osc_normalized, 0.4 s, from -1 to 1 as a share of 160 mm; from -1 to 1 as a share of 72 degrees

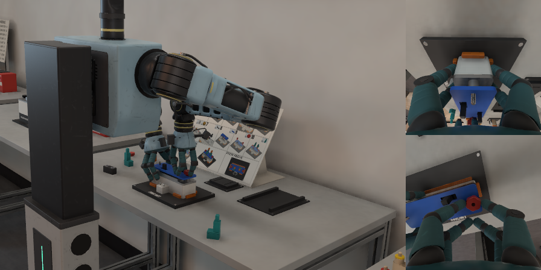R 315 13 918, 0 0 -100, -26 -96 0, 24, tips 18 -20 130, 19 20 130, -19 7 127, -19 -9 127. L 333 142 868, 0 -34 -94, 100 1 0, 52, tips 18 34 130, 19 -34 131, -19 -34 131, -19 34 131. Base. Camera -663 -1141 1422, 66 71 -25, 74 -67 4

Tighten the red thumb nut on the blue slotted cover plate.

[0.034, -0.091, 0.002, 0.001, -0.001, 0.673, 0.39, 0.000, -0.018, 0.007, 0.000, 0.015, 0.007, 0.000, 0.086, 0.021, 0.000, -0.084, 0.022, 0.000, 0.000, 0.000, 0.000, 0.000, 0.000, 0.35, 0.000, 0.000, 0.000, 0.000, 0.000, 0.000, 0.000, 0.000, 0.000, 0.000, 0.000, 0.000, 0.000, 0.000, 0.000]
